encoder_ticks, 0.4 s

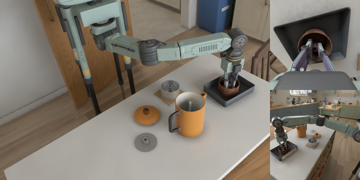R joints -9 100 -92 61 -81 93 -101, 725 419 45, 0 0 -100, -14 -99 0, 16. Torso joints 607. Base. Camera 1391 -292 854, -71 25 -66, 42 90 -12
1941,3181,1006,2741,1126,3109,894,16,607,0,0,2048

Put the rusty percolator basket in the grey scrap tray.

1942,3181,1006,2741,1126,3109,894,32,607,0,0,2048
